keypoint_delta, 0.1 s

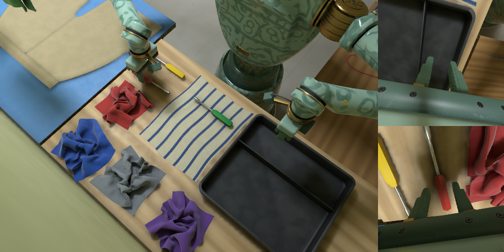R -144 895 605, 1 100 -1, -59 0 -81, 43. L 289 783 333, 1 100 0, 65 -1 76, 30. Base. Camera 933, 1 91 41, 100 -1 0

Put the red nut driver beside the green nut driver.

R499517501500499499500499499 L500500500 B500500500
